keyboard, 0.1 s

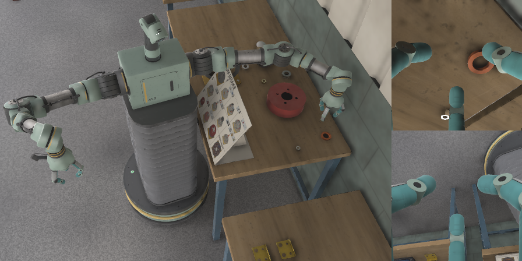R -483 1245 742, 0 100 0, 50 0 87, 50, tips 0 -33 147, 29 16 147, -29 17 147. L 634 1422 1184, 0 100 0, 99 0 -12, 59, tips 0 38 147, 32 -19 147, -33 -19 146. Base. Camera 1518, 0 80 61, 100 0 0

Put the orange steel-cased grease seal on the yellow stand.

L> d2 f2 s14 q2
